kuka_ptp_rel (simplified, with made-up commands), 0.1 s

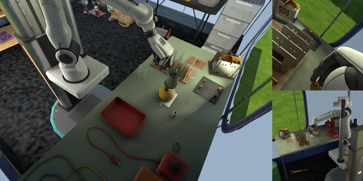R joints -37 -4 120 -47 45 48, 515 267 112, 1 0 -100, 100 1 1, 18, tips 22 44 177, 34 83 178, 8 84 178, -14 61 80, -31 59 73. Torso joints 368. Base. Camera 697 -363 684, -27 54 -80, 84 54 7

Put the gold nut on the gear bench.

PTP_REL {A1 -1.24, A2 2.14, A3 0.61, A4 -3.61, A5 0.97, A6 7.33}
GRIP(3.2)
